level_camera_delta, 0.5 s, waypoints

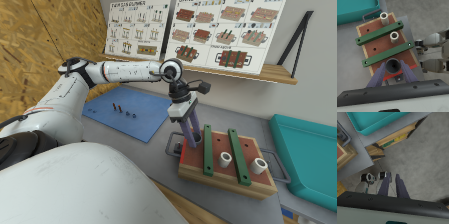R 396 279 -112, 0 100 0, 51 1 -86, 20. L 102 339 276, 35 91 -20, -49 0 -87, 53. Base. Head 45 38. Camera 477, 0 61 79, 100 0 0

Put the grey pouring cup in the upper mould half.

L500510500500500500490 B500500500
